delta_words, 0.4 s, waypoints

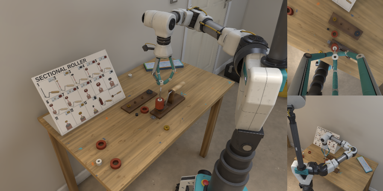R 89 573 889, 0 100 1, 68 -1 74, 18, tips 0 -15 198, 13 8 199, -13 8 198. Base. Camera 1555, 0 59 80, 100 -1 0

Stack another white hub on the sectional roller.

R down 43 tipaway 0 close 2t500521493i471482486m529483486 B500500500
